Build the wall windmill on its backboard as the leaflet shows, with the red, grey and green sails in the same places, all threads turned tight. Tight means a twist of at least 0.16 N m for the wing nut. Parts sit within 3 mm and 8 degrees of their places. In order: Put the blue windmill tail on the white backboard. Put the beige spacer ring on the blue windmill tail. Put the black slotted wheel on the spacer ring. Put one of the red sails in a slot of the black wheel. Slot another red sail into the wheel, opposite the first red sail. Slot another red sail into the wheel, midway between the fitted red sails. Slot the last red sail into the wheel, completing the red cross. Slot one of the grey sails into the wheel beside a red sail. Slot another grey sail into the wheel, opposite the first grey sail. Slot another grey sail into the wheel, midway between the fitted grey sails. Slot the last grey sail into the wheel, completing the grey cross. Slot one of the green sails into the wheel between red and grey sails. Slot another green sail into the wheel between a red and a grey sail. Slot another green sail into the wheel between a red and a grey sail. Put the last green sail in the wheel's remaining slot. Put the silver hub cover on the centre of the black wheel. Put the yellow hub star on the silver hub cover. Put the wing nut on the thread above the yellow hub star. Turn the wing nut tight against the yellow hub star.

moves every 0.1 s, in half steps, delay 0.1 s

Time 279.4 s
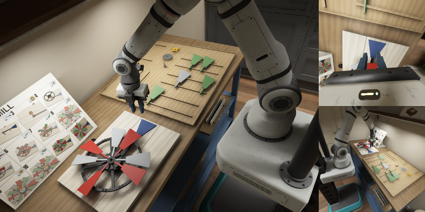C544 R465656413500600499596500473026e533535397

R560500590500514500500
R560500590501514498500
R560500590501512498500
R559498589503512499500
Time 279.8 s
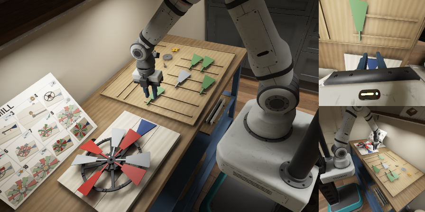C544 R479656434500600499593500462026e540534404

R560500590503512499500
R560502590501512498500
R560506590500512500500
R559516589500514500500
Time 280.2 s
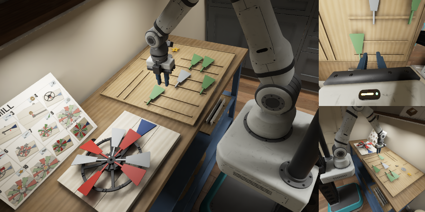C544 R491656451500600499589500455026e545533412

R557528584501512498500
R546546569
R534560553503502499500
R519556529
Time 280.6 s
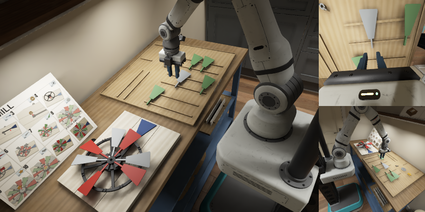C544 R502664467500600499586499449026e545538423

R508542511
R502522501
R500508500
hold
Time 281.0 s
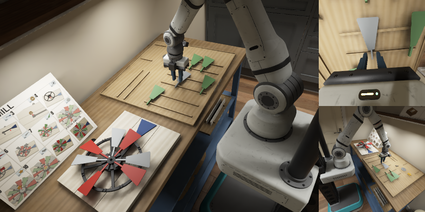C544 R503671469500600500586500449026e542540426

hold
hold
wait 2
R498510499
R497520496
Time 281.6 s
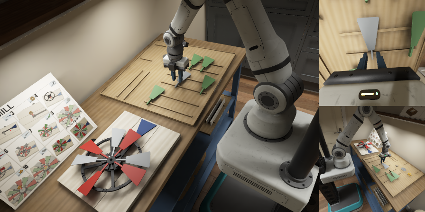C544 R503672469500600500586500449026e542541427

R497524496
R501520498
R500510500
hold
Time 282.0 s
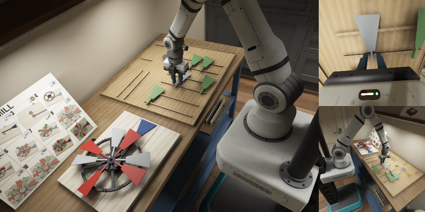C544 R503676469500600500586500449026e540543428

R500500500
R500500500500500500474
hold
R500500500
hold
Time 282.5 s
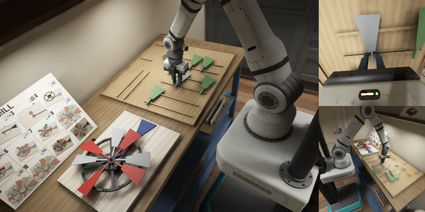C544 R503676469500600500586500449007e540543428

hold
hold
hold
hold
R500478500
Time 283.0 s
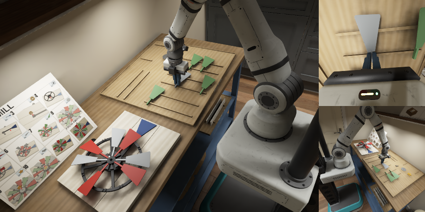C544 R503676469500600500586500449005e540543428

R501458498500504500500
R497442492500516500500
R491438482500530500500
R482442469500538500500
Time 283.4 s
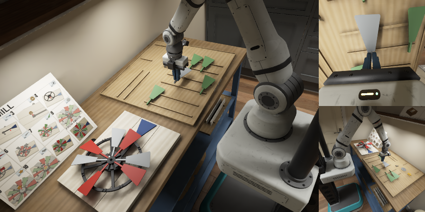C544 R501664467500600501577500437005e544537422

R476452457498540499500
R470466447497538501500
R467476444499538502500
R467484439500538500500
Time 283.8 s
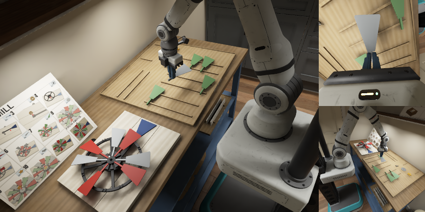C544 R495657455500600501556501417005e546533414

R466488438498538499500
R466496438498540499500
R466498438497540501500
R466498438499538502500
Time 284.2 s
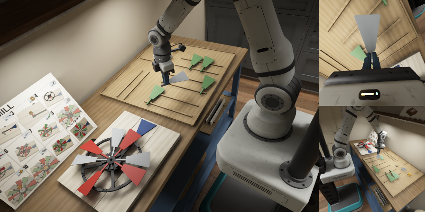C544 R488656442500600500529500404005e544532408

R466498438500538500500
R464500438500538500500
R464500438497538501500
R466500438497540501500
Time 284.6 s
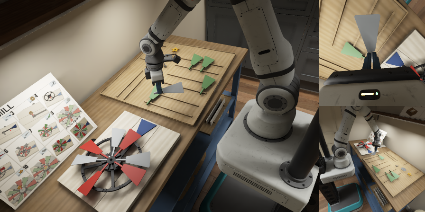C544 R481656430500600500505500400005e541532402

R466500438500540500500
R466500438500538500500
R467500437497538501500
R466500438497538501500
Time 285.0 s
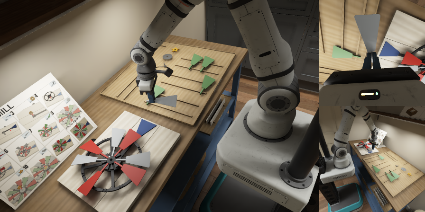C544 R473656416500600500472500404005e538533397

R466500438500538500500
R466500438500540500500
R467498437498540499500
R466498438497538501500
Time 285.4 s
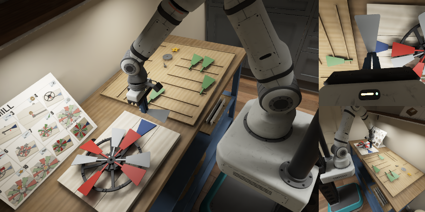C544 R466656404500600500449500414005e534535392

R466500438500538500500
R466500438500538500500
R466500438498538499500
R466500438497540501500
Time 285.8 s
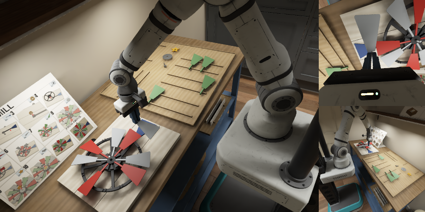C544 R459656391500600500427501432005e529537387

R466498438499540502500
R467498437500538500500
R467500437500538500500
R466500438498538499500
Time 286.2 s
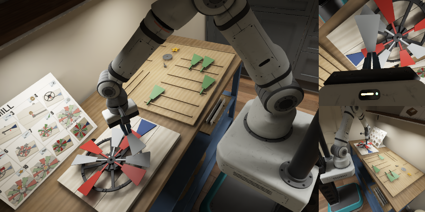C544 R451656378500600501410500456005e524540381

R466500438498538499500
R466500438499538502500
R466502438499538502500
R466504438500540500500
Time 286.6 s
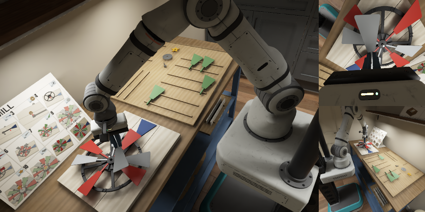C544 R443656363500600500401500487005e519544375

R466508438500538500500
R468524442500528500500
R472536448497518501500
R481542466497510501500
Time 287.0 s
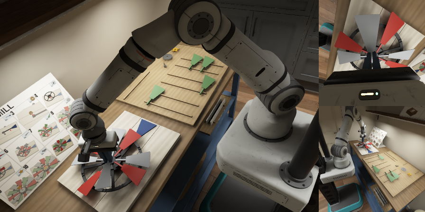C544 R437661352500600500400500505005e512551369

R491538487
R498522499
hold
hold
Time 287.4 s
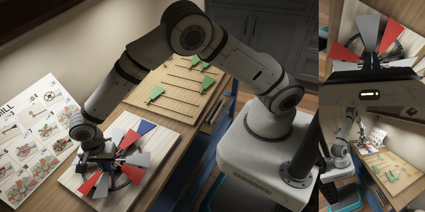C544 R436666350500600500400500507005e510554368

hold
R500500500
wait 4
R500500500
R498502499500502500500
R498504499
R498506499
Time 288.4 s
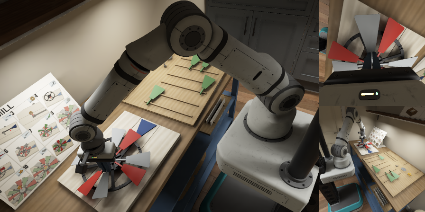C544 R436667350500600500400500508005e509554368

R500506500
R501504503
R500506504
R501506503
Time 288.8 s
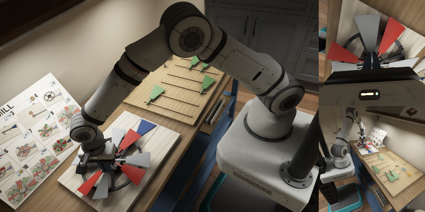C544 R436668351500600500400500508005e509555368

R500504500
R500500500
hold
hold
R500500500500500500510
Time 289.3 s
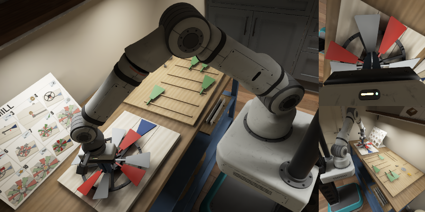C544 R436668351500600500400500508005e509555368

R500500500500500500507
hold
hold
hold
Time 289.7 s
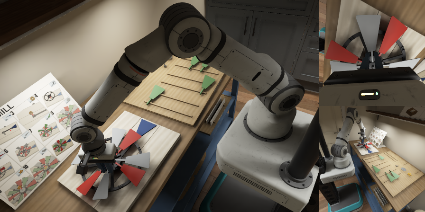C544 R435668351500600500400500508012e509555368

hold
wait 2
R502480501
R504460504
R517448524500504500500
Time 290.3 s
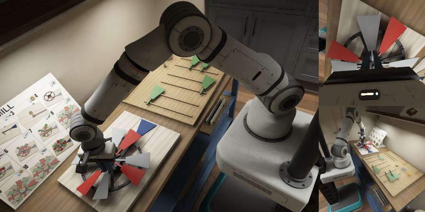C544 R436663352500600500400500508012e510553368

R534450548500506500514
R548462570500508500500
R558478582500508500500
R562490586501508498500
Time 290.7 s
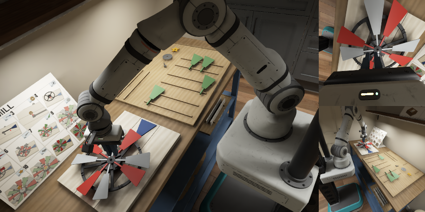C544 R447656367500600499401500514025e520543376

R561496588501508498500
R560498590502508501500
R563500589502508501500
R563500589501508498500
